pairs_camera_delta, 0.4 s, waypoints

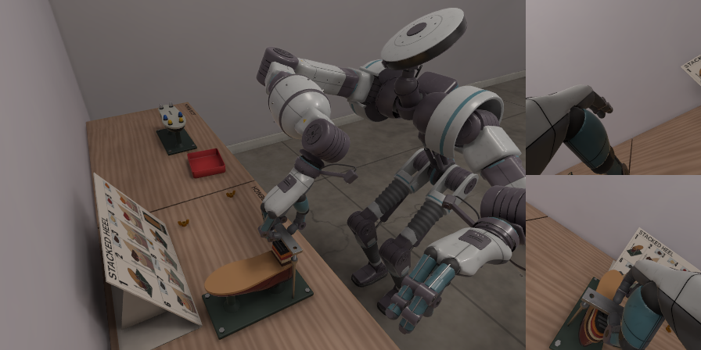R 49 148 800, 1 84 55, -90 25 -36, 9, tips 24 37 133, 26 77 135, 9 56 79. L 246 218 526, -47 87 14, 65 24 72, 119, tips 21 14 152, 30 -130 154, 6 -130 154. Base. Camera 761, -3 -83 -56

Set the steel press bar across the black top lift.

R: position x=+1 y=+9 z=+5 rotation rx=-0.6 ry=+0.4 rz=-0.1 grip=-9 thumb thumb_x=+2 thumb_y=+13 thumb_z=-6 index index_x=+2 index_y=-12 index_z=-6 middle middle_x=+0 middle_y=+0 middle_z=+0 | L: position x=+0 y=+0 z=+0 thumb thumb_x=+0 thumb_y=+0 thumb_z=+0 index index_x=+0 index_y=+0 index_z=+0 middle middle_x=+0 middle_y=+0 middle_z=+0 | base forward=+0 left=+0 turn_left=+0.0
